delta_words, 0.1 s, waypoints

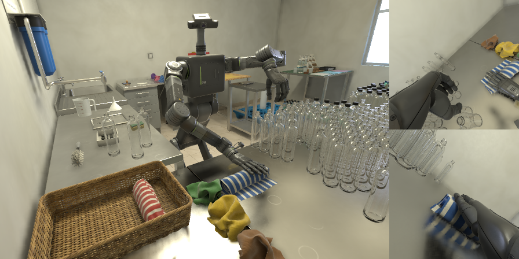R 252 610 839, 28 83 -49, 46 -56 -68, 30, tips 55 104 75, 27 144 96, 4 153 102, -18 145 98, -40 122 87. L 363 251 965, 0 100 0, -38 0 93, 31, tips 15 -24 124, 21 -70 125, 4 -70 125, -13 -70 122, -28 -72 110. Base. Camera 604, -2 38 93, 100 4 0

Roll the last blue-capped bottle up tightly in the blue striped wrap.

R up 2 away 1 tipaway 1t500500500m500500500r500499501l500499500 L right 0 close 1t500500500r500500500l500500500 B501500500
